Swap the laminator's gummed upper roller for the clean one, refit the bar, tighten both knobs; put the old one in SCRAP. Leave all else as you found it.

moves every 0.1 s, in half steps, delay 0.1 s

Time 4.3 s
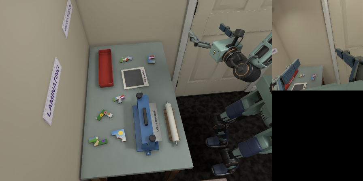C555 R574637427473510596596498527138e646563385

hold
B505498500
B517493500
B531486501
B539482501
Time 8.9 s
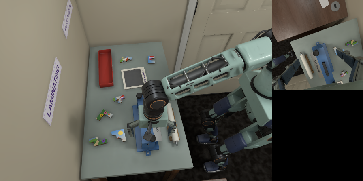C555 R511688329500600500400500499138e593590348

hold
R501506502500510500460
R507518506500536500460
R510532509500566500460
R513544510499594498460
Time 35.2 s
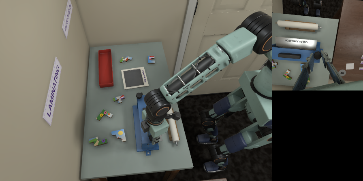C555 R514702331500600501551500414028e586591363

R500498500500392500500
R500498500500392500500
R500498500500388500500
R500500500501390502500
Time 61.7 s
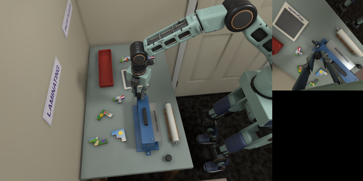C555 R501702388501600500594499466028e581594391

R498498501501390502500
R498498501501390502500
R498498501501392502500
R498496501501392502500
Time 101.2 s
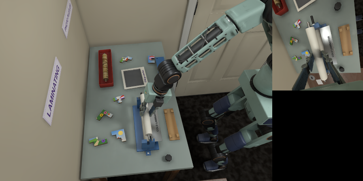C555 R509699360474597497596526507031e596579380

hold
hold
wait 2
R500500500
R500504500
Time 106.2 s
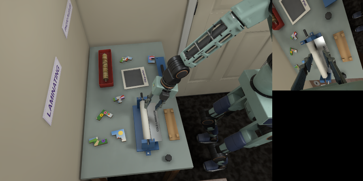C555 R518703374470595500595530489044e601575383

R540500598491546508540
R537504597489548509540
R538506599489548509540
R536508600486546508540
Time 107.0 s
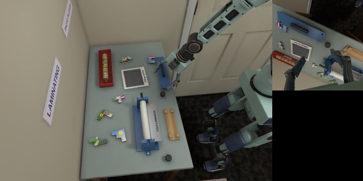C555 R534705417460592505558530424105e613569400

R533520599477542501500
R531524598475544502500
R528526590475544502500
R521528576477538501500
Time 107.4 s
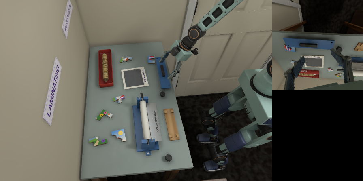C555 R541710438460591501529514405105e618573420

R513528555480532500500
R504524535487522499500
R501518517491514499500
R500510504
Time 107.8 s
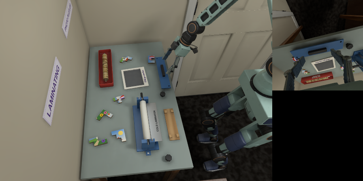C555 R544716449459591497509501400105e620579433

hold
hold
hold
hold
R495510498
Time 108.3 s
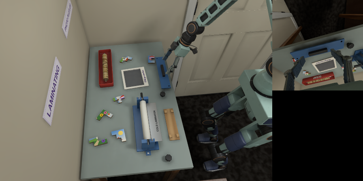C555 R544716449459591497507500400105e620580434

R490520496
R486528497500502500500
R484530498
R488526498
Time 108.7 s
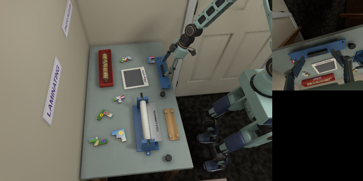C555 R542720449459591497507500400105e617582436

R491518499
R496508500
hold
hold
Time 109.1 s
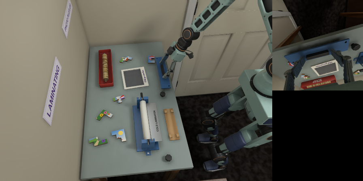C555 R540724448459591497506500400105e614586438

R500500500500500500474
hold
hold
hold
hold
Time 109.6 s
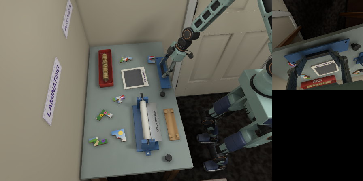C555 R540724448459591498506500400090e614586437

hold
hold
hold
R500486500
R498468496
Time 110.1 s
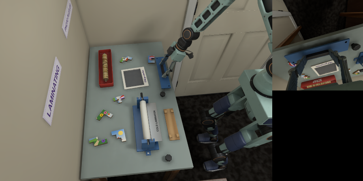C555 R540724448459591498506500400089e614586437

R494448481
R487438460
R479438435
R471444417
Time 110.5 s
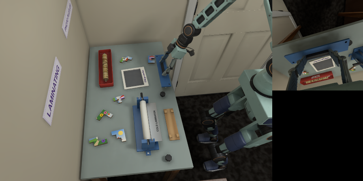C555 R538715444459591497506500400089e616579429

R467450407
R466454404500498500500e488472411
R465458402
R465462402
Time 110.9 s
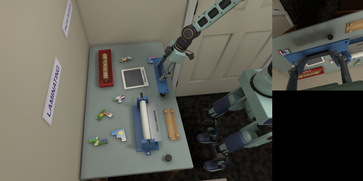C555 R531704425460592498506500400089e614571411

R465466402
R466470399
R465472397498498501500
R466474399
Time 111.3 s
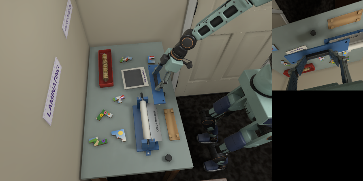C555 R523696403460592498506501400089e613568394

R464478400
R464480396
R466486399
R468490405
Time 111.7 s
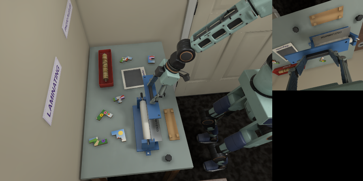C555 R515691380460592498507501400089e611569381

R470500415
R477510436
R486520462
R496528484
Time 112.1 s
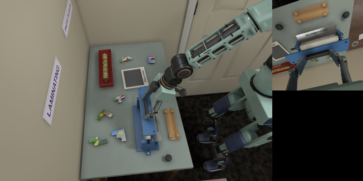C555 R509692362460592498507501400089e607573371

R498526496
R500522500
R500510500
hold
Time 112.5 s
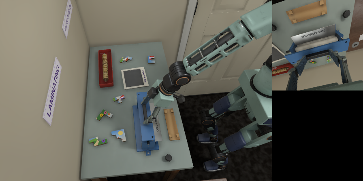C555 R508698360459591498507501400089e603575369

hold
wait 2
R501500502
R501504502499500498500
R502508499
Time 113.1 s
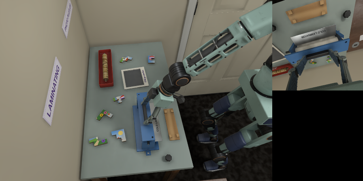C555 R508698360460591498507501400089e603575369

R499508498
R500508500
R502510499
R502514499
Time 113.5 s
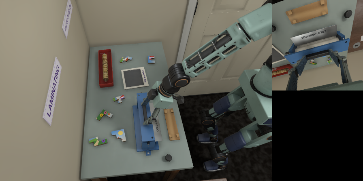C555 R508700360460592498507501400089e602576369

R502518499
R500500500499500498500
hold
hold
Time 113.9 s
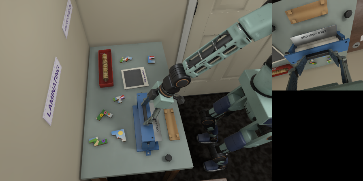C555 R508700360460591498508501400089e602576369

hold
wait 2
R502500499497500499500
R502502499
R502504499
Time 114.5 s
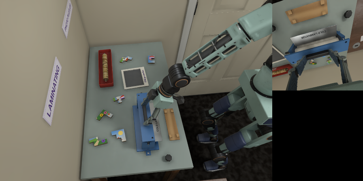C555 R508700360460592498508501400089e602576369

R502506499
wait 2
R500506500
hold
R502506499
hold
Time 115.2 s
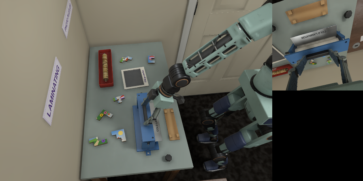C555 R508700360460591498508501400089e602576369

R500506496
R498506496
R497506497
hold
R496504500
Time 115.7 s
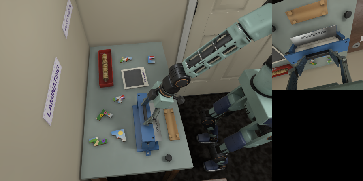C555 R508700360460592498507501400089e602576369

R498498501
R500498500501500502500
R500504500501502502500
R500506500500502500500
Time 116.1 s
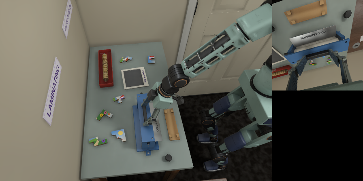C555 R508701360460592497507500400089e601577369

R500506500499502498500
R500508500
R500508500
R500506500498502501500
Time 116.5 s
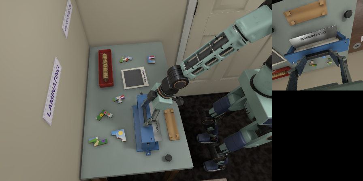C555 R508703360461592497506500400089e600578369

R500506500
R500506500
R500508500499502498500
R500508500
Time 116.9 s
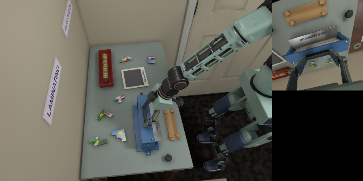C555 R508704360460592497506500400089e599578369

R500508500499500498500
R502508499500500500500
R503510501504500498500
hold
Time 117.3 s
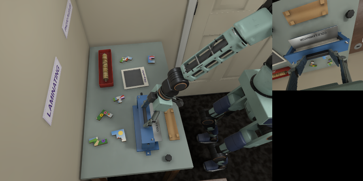C555 R508704360461592498506501400089e599578368

R501508502
R501508502502500499500
R500500500500500500500
hold
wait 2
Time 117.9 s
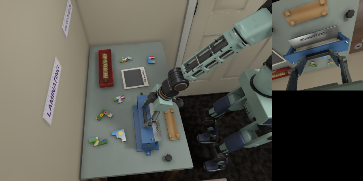C555 R508704360460592499506501400089e599578368

hold
R500500500500500500515
hold
hold
hold
